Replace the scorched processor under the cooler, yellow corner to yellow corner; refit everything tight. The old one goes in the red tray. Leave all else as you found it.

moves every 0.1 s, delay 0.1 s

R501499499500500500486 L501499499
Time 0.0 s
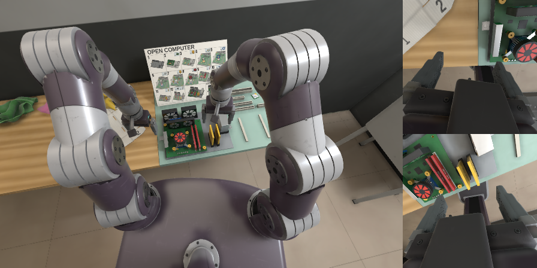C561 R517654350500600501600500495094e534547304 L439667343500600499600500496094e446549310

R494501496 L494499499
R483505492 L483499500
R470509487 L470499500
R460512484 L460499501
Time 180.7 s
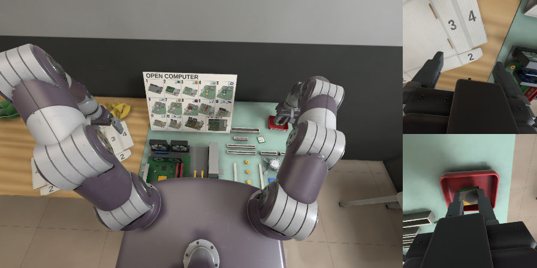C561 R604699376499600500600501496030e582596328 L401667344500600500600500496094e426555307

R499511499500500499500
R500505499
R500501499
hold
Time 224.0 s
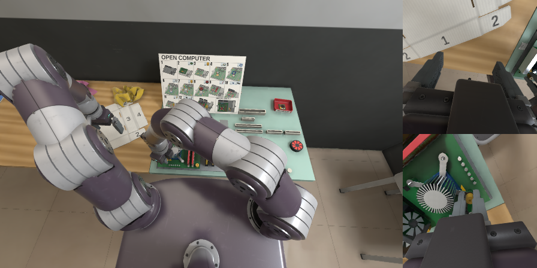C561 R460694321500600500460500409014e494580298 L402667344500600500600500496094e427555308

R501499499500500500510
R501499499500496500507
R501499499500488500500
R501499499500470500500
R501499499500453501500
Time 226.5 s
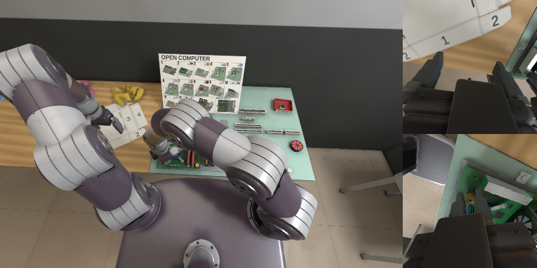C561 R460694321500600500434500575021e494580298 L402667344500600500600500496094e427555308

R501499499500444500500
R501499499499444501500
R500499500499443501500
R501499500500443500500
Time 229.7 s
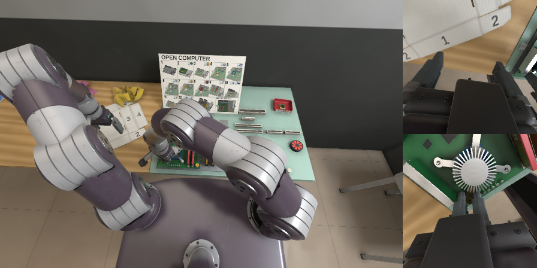C561 R460694321500600500580500440015e494580298 L402667344500600500600500496094e427555308

R501499499500557500500
R501499499500557500500
R501499499500556500500
R501499499500552499500
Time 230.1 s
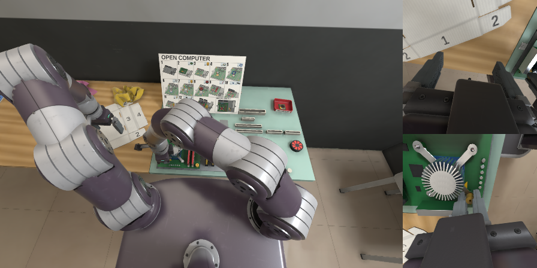C561 R460694321500600500508500400015e494580298 L402667344500600500600500496094e427555308

R501499499500533499500
R501499499500513500500
hold
hold
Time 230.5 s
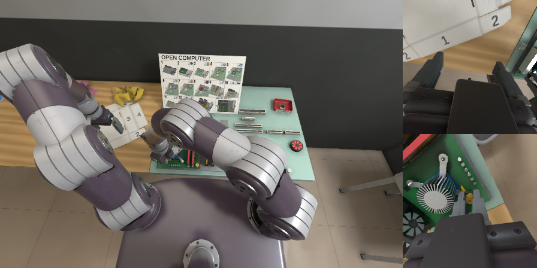C561 R460694321500600500459500409015e494580298 L402667344500600500600500496094e427555308

R501499500500495500510
R501499500500487500506
R501499499500470500500
R501499499500453500500
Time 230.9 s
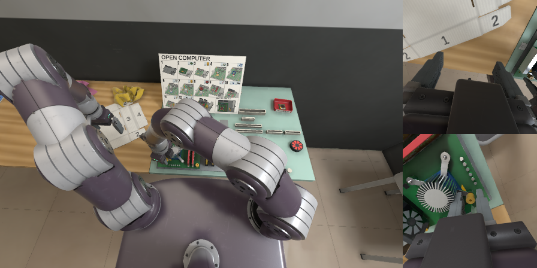C561 R460694321500600500472500404021e494580298 L402667344500600500600500496094e427555308

R501499499500445501500
R500499499500444501500
R501499499500444500500
R501499499500444500500
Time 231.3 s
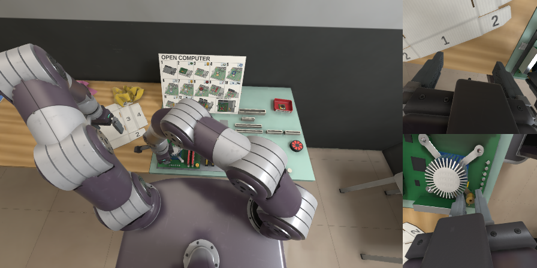C561 R460694321500600500540500408021e494580298 L402667344500600500600500496094e427555308

R501499499499444500500
R501499499499443500500
R501499499500443501500
R501499499500444501500
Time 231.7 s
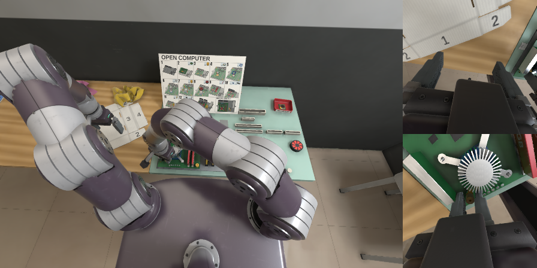C561 R460693321500600500595500469021e494580298 L402667344500600500600500496094e427555308

R501499499500444500500
R501499499500443500500
R501499499500443500500
R501499499500444500500
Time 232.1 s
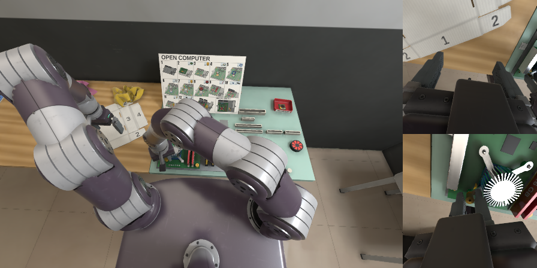C561 R460693321500600500581500558021e494580298 L402667344500600500600500496094e427555308

R501499499500444500500
R501499499500444500500
R501499499500443500500
R501500499500443500500
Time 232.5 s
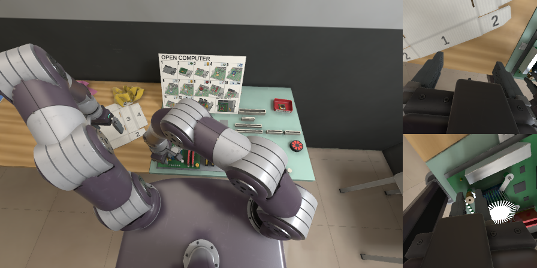C561 R460693321500600500511500599021e494579298 L402667344500600500600500496094e427555308

R501500499500444500500
R500499499500444500500
R500499499500444500500
R501499499499443500500
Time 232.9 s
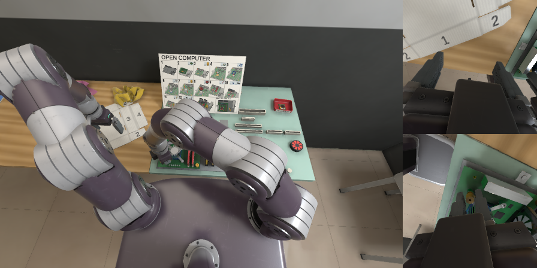C561 R460694321500600500442500581021e494580298 L402667344500600500600500496094e427555308

R501499499499443500500
R501499499500444501500
R501499499500444501500
R501499499500444501500
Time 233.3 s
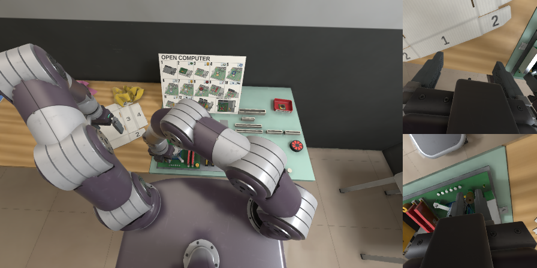C561 R460694321500600500401500511021e494580298 L402667344500600500600500496094e427555308

R501499499500443500500
R501499499500448500479
R501499499500471500500
R501499499500500500500
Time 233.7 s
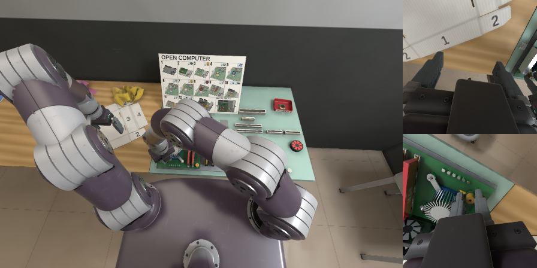C561 R460693321500600500424500435015e494580298 L402667344500600500600500496094e427555308

R501499499500528500500
R501499499500547500500
R501499499501555500500
R501499499501556500500
